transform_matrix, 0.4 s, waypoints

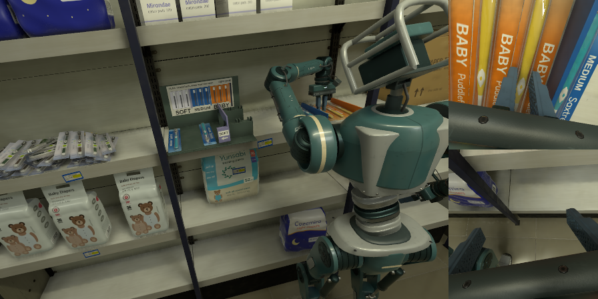R 223 -356 791, 60 23 -77, 35 -94 0, 110. L 472 1 1172, -10 -2 -99, -14 99 -1, 17. Base. Camera -589 492 1595, 88 -1 -48, -6 -99 -9
right matrix: 0.718 0.349 0.602 0.223 0.266 -0.937 0.226 -0.356 0.643 -0.002 -0.766 0.791; gripper: 0.110
left matrix: -0.985 -0.139 -0.100 0.472 -0.138 0.990 -0.020 0.001 0.102 -0.006 -0.995 1.172; gripper: 0.017
base: 0.000 0.000 0.000

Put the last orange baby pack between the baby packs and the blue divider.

left matrix: -0.985 -0.139 -0.100 0.474 -0.138 0.990 -0.020 0.003 0.102 -0.006 -0.995 1.167; gripper: 0.032
